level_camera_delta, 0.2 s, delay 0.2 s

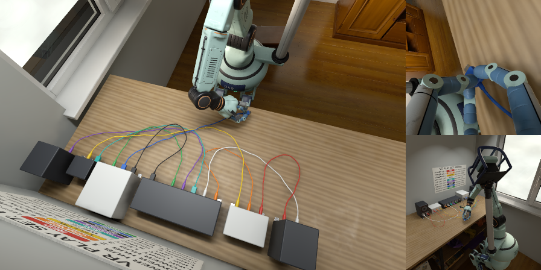R 139 817 476, 74 66 11, -66 75 -9, 4, tips 0 -2 138, 14 1 144, -14 1 144. Base. Camera 1649, -5 91 41, 100 6 0

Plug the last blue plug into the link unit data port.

R499488499500502500513t500509494i466490474m534490473
